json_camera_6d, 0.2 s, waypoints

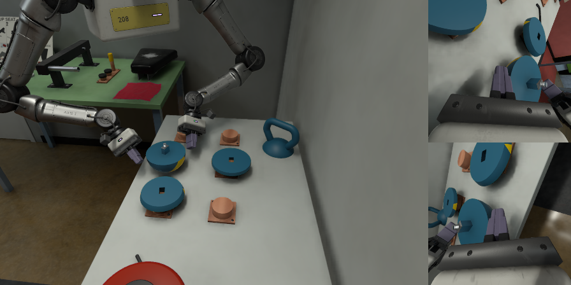R -261 60 920, 63 77 -8, -78 63 -1, 0. L -84 10 986, 0 95 -31, -80 -19 -57, 0. Base. Camera 653, 0 -81 -59
{"right": {"position": [-0.261, 0.060, 0.920], "rotation": [-0.047, -0.069, -0.996, -0.777, 0.630, -0.007], "gripper": 0.000}, "left": {"position": [-0.084, 0.010, 0.986], "rotation": [0.606, -0.247, -0.756, -0.795, -0.194, -0.574], "gripper": 0.000}, "base": [0.000, 0.000, 0.000]}

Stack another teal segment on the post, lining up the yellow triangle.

{"right": {"position": [-0.255, 0.039, 0.903], "rotation": [-0.034, -0.069, -0.997, -0.778, 0.628, -0.017], "gripper": 0.000}, "left": {"position": [-0.079, -0.012, 0.970], "rotation": [0.610, -0.250, -0.752, -0.792, -0.190, -0.580], "gripper": 0.000}, "base": [0.000, 0.000, 0.000]}
